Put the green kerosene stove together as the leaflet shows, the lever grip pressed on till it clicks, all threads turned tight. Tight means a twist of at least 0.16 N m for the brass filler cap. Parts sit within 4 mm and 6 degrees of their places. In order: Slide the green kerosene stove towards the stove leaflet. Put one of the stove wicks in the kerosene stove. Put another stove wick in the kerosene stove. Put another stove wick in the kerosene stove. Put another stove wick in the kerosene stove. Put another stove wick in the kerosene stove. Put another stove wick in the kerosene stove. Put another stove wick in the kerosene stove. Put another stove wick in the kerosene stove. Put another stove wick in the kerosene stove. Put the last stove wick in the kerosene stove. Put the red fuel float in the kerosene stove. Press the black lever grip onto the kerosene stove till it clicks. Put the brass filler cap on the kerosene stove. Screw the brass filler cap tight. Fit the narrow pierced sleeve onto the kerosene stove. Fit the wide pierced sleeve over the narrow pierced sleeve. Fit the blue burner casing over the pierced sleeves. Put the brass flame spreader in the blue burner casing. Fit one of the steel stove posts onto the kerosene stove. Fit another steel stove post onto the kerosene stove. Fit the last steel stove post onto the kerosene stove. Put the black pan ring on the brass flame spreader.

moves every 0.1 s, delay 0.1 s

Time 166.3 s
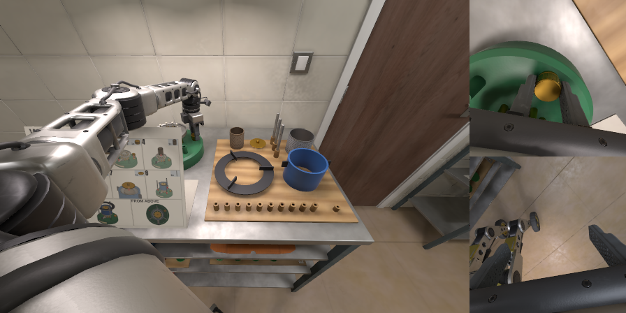C541 R606568222500600500584500446110e604541156 L452601401494600499550502413033e435536334 E533541

L500500500496557499500
L500500500496557499500
L500500500496553500510
L500499500497533500506
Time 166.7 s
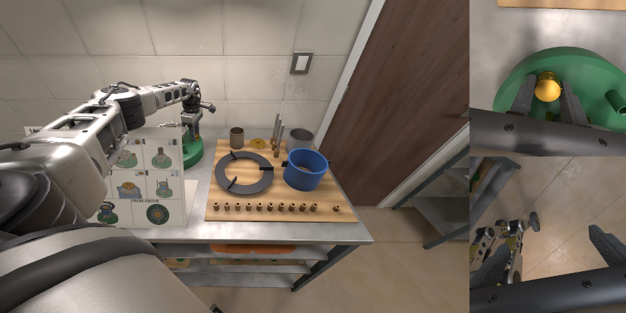C541 R606568222500600500584500446110e604541156 L452601402494600499469497405033e434536334 E533541

L501499500498508500500
L501500500501479500500
L500500499503456501500
L499500499503445501500
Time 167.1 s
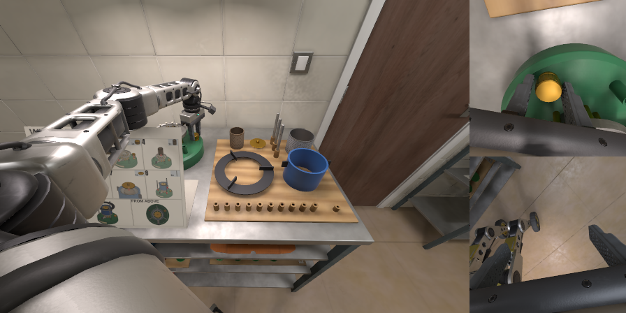C541 R606568222500600500584500446110e604541156 L452601402494600499472497404039e435536334 E533541

L500500500503444501500
L500501500503444501500
L500501500504443501500
L499500500504443501500
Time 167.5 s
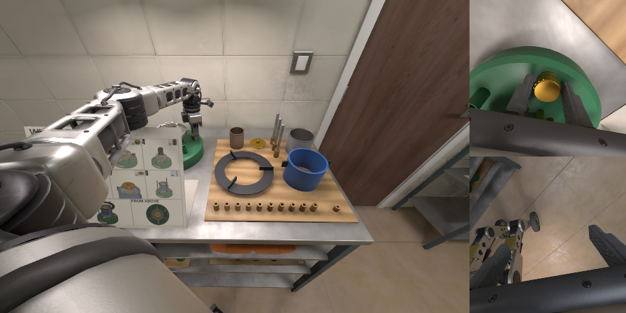C541 R606568222500600500584500446110e604541156 L452601401494600498551502414039e435537334 E533541

L500500500503447501491
L500500500502467500500
L500500500501492500500
L500500500499521500500
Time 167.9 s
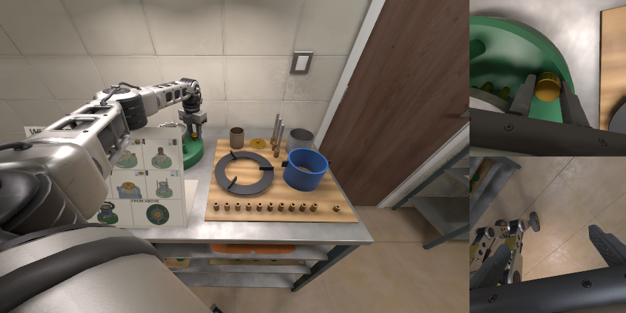C541 R606568222500600500584500446110e604541156 L452601402494600498591505458034e435537334 E533541

L500500500497544500495
L500500500497555499500
L500500500497557499500
L500500500496556499500
